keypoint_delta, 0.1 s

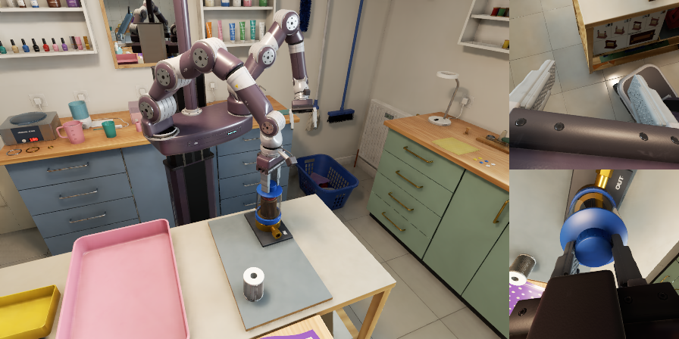R 61 567 796, 2 100 -1, 63 0 78, 44. L 235 544 1237, 5 77 -64, -99 10 4, 94. Base. Camera 1654, 1 54 84, 100 -1 0

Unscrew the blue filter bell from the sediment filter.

R500500500490500488509500511 L500500500500500500500500500 B500500500
